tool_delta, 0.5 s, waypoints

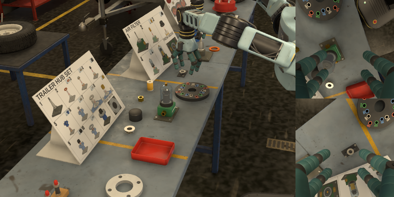R 207 685 1793, 0 100 0, -79 0 -61, 46, tips 19 -31 131, 19 31 131, -19 31 131, -19 -31 131. L 131 686 1447, 0 100 0, 72 0 -70, 58, tips 19 37 131, 19 -37 131, -19 -37 131, -19 37 131. Base. Camera 904, -2 50 87, 100 4 0

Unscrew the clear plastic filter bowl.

R500500500500501499501t500500500i500500500m500500500r500500500 L501501499500500500501t500500500i500500500m500500500r500500500 B570504508
